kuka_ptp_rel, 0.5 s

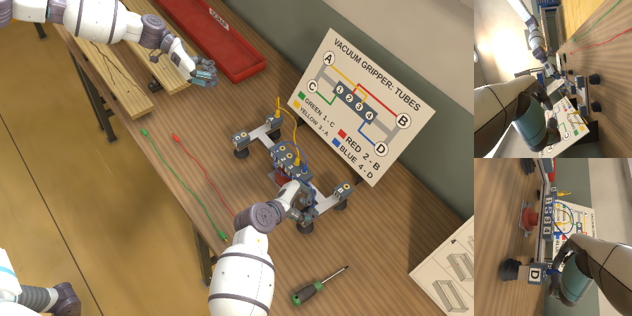R joints 62 50 -62 100 6 -45 6, 839 -289 122, 64 -49 -59, 67 73 12, 0, tips 21 45 132, 28 72 135, 9 56 79. L joints 110 52 -120 82 14 37 0, 845 221 233, 80 -42 -42, 42 90 -11, 9, tips 24 -37 133, 26 -79 135, 9 -55 93. Torso joints 534. Camera 321 -635 1229, 32 46 -83, 82 -57 0

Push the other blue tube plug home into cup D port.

R: PTP_REL {A1 0.38, A2 0.39, A3 0.13, A4 0.96, A5 0.62, A6 -0.74, A7 -0.32}
R: GRIP(2.6)
R: SET_thumb({thumb_x -2.2, thumb_y -20.3, thumb_z 7.3})
R: SET_index({index_x -2.9, index_y 20.3, index_z 7.0})
R: SET_middle({middle_x 0.0, middle_y -1.2, middle_z 9.4})
L: PTP_REL {A1 0.11, A2 0.20, A3 -0.01, A4 0.31, A5 -0.04, A6 -0.11, A7 -0.04}
L: GRIP(9.1)
